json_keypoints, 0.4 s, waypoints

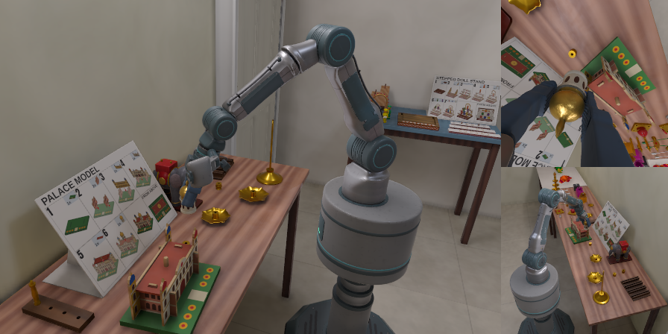R 560 352 219, 34 16 -93, -44 90 -1, 46. Base. Camera 222 1246 778, 16 -89 -43, -98 -19 3
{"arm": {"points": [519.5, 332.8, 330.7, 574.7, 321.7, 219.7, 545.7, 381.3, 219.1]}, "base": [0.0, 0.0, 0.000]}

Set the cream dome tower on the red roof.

{"arm": {"points": [529.6, 470.3, 308.0, 580.8, 484.4, 196.8, 539.0, 522.6, 196.7]}, "base": [-0.1, 0.0, 0.000]}
